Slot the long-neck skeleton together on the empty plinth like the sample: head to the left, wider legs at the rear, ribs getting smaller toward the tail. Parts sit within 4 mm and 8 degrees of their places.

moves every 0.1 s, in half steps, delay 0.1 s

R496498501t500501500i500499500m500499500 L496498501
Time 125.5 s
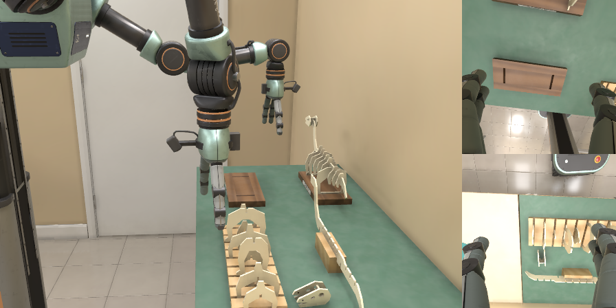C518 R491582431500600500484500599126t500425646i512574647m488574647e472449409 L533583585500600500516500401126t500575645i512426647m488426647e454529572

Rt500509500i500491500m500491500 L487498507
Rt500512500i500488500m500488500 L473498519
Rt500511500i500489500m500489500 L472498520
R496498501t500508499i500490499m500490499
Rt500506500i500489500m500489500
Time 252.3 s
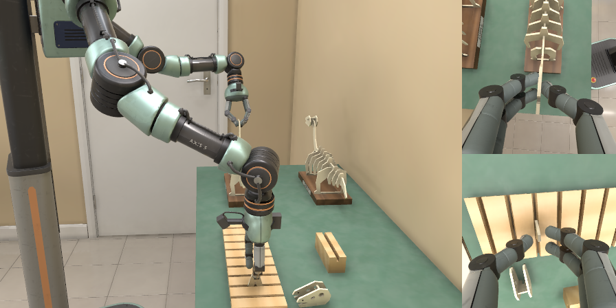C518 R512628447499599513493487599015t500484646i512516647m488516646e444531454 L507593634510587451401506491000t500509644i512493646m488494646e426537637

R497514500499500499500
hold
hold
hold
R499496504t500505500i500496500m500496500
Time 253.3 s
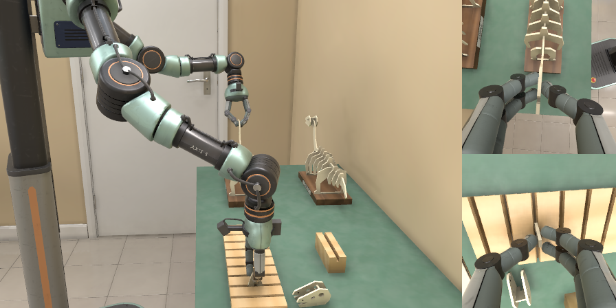C518 R512631448499599512493487599003t500490646i512510647m488510647e445534457 L507593634509587451401506491000t500509644i512493646m488494646e426537637

Rt500500499i500499500m500495500
R497496500t500508496i500494497m500495497
R497482500t500516491i500488494m500489494
R497466503t500523488i500484492m500486492
R497454517
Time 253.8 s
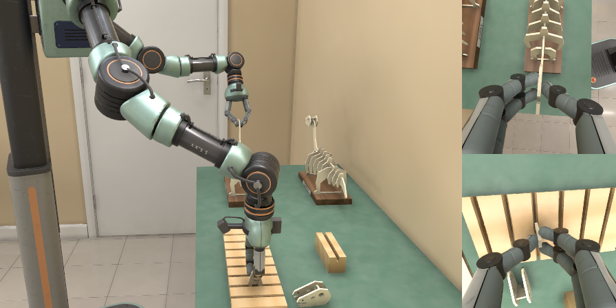C518 R513629447499599512493488599000t500492645i512508646m488507646e445533456 L507593634509587451401506491000t500509644i512493646m488494646e426537637

R498450537t500518491i500487494m500487494
R498456571t500513493i500490495m500489495
R498464599500500500500i500488494
R498466616i500487494 L497500500
R498466619t500511494m500492496
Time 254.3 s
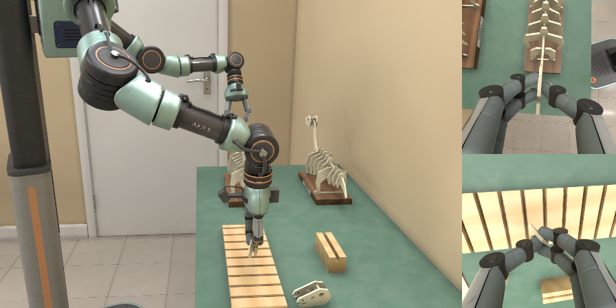C518 R512618464499599512493488599000t500496643i512507646m488503644e440527450 L507593634509587451401506491000t500509644i512493646m488493646e426537637

R500466617t500512494i500487494
R500466620
R500468617i500486494
R500466620t500513493m500492496
R500466620i500485493m500491496
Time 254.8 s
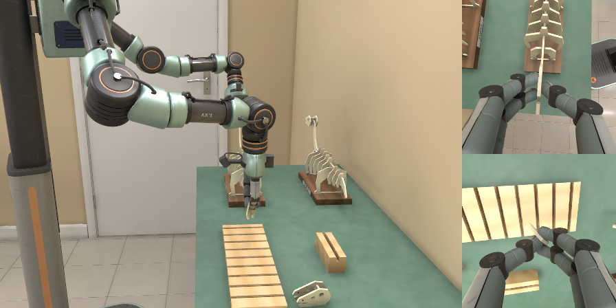C518 R512610496499599512493488599000t500496644i512507646m488503644e440537457 L507593634510587451401506491000t500509644i512493646m488493646e426537637

R500466620
R500468617501500499500t500514493
R500468617t500514492i500484492m500491495
R498470616t500515492m500490495
R500476612
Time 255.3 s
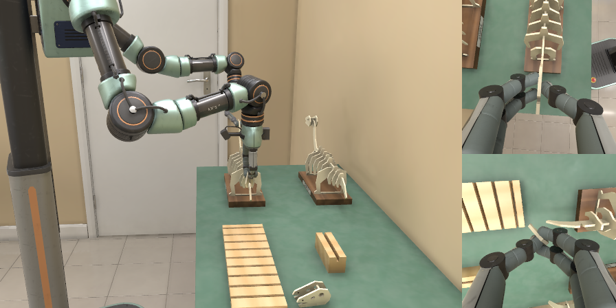C518 R513602528500599513493487599000t500497644i512506646m488502644e441554482 L507593634510587451401506491000t500509644i512493646m488493646e425537637

R499490592
R499506569
R498522537
R497528511
R496520499
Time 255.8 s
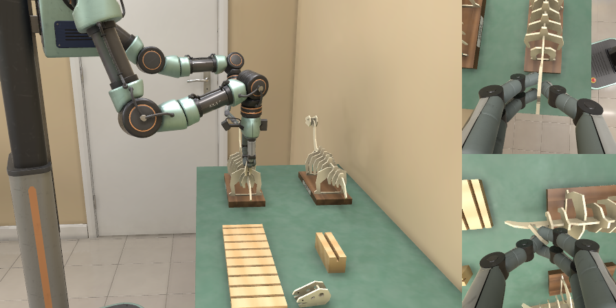C518 R513603546500599512493488599000t500497644i512506646m488502644e442560506 L507593634510587451401506491000t500509644i512493646m488494646e425537637

R497506497
hold
Ri500483491
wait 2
R497496500503508500500
R497492500506516497500
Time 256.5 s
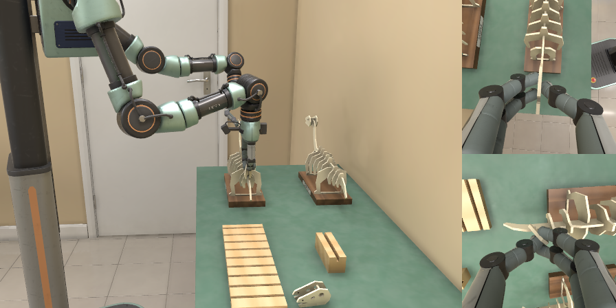C518 R513604546500599513493487599000t500497644i512506646m488502644e441560506 L506593634510587451401506491000t500509644i512493646m488494646e425537637

R497492497508524497500
R497494497510530496500
R496496496511534497500
R496498496511534497500
R499500496513534496500
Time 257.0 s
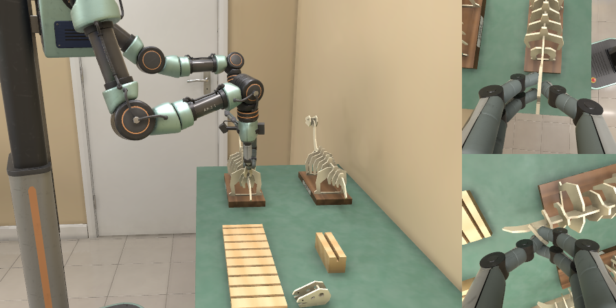C518 R512603546506598519515480597000t500497644i512506646m488502644e438560501 L507593634510587451401506491000t500509644i512493646m488494646e425537637

R499500496513532496500
R496500496511532497500
R496502496511532497500
R496502496511530497500
R497500497510526496500
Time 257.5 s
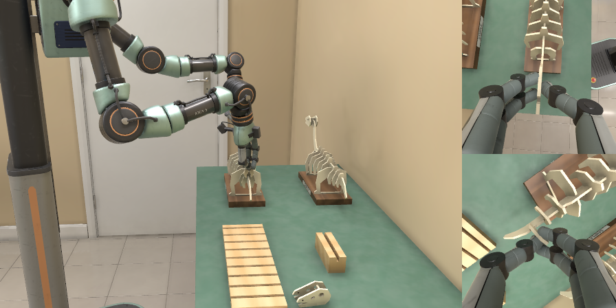C518 R512604545516595526543469585000t500497644i512506646m488502644e433560494 L507593634510587451401506491000t500509644i512493646m488494646e425537637

R499500499506516497500
hold
R497498500
hold
hold
R499498499497506500500t500514493i500482491
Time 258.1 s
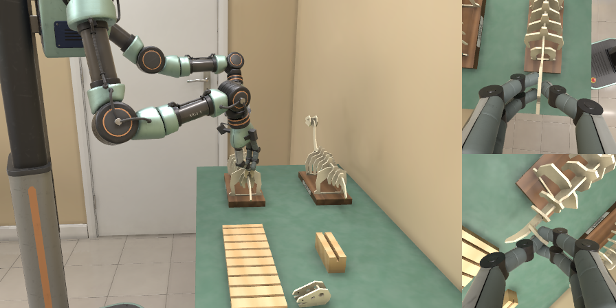C518 R512604545521594528552465578000t500497644i512506646m488502644e430560491 L507593634510587451401506491000t500509644i512493646m488493646e425537637

R497498497494514503500
R496498499494516503500
R497500500496512501500
R499508499
R499516499
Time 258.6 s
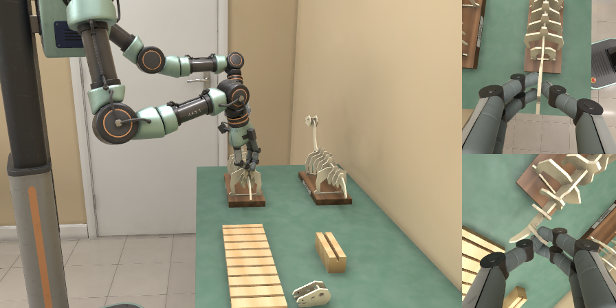C518 R512605544521595523560469574000t500496644i512506646m488502644e429561494 L507593634510587451401506491000t500509644i512493646m488494646e425537637

R496518499
R496518499
R499514499
R499510499
R497510500
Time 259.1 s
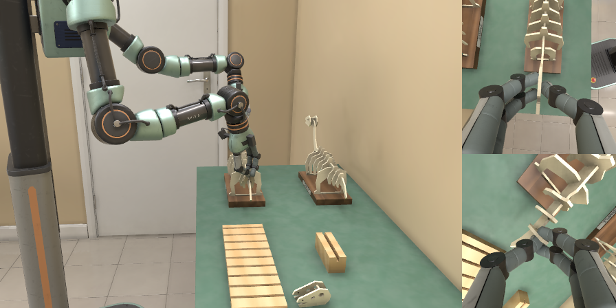C518 R512609544522595523560469573000t500496644i512506646m488502644e428561495 L506593634510587451401506491000t500509644i512493646m488494646e425537637

R499510501
hold
hold
R497500500
hold
Rt500498499i500503499
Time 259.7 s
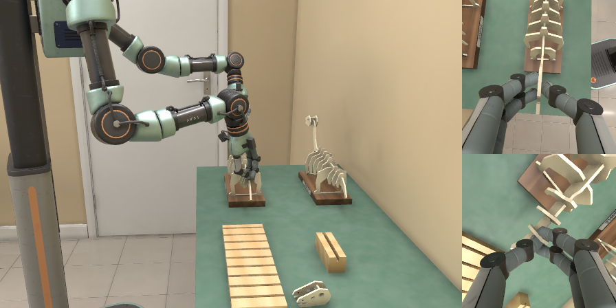C518 R512611544522595523560469573000t500497644i512506646m488502644e428562496 L506593634510587451401506491000t500509644i512493646m488494646e426537637

Rt500492499i500507499
Rt500493498
Rt500491500i500507500
Rt500494502i500503501
R499498499500502500500t500496502i500500501
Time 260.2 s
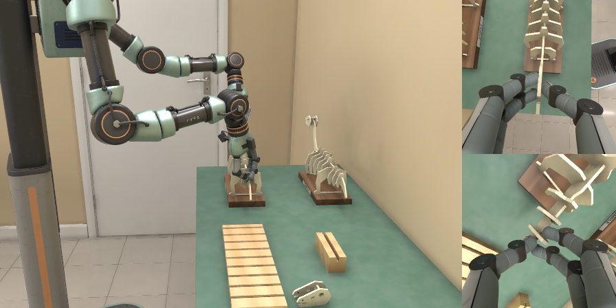C518 R512611544521595523560469573000t500487643i512514645m488496641e428562496 L507593634510587451401506491000t500509644i512493646m488493646e425537637

Rt500497502i500499501
R497498500500500500500
Rt500498501i500499501
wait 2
R500492500
R500484500
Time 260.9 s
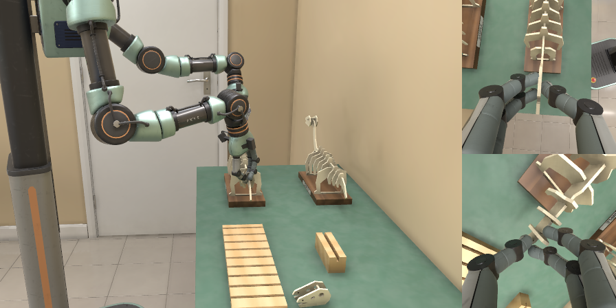C518 R512611544521595522561469573003t500483645i512513647m488493640e428562496 L507593634510587451401506491000t500509644i512493646m488493646e425537637

R499474499
R497468500
R497468500
R499468499
R499480499
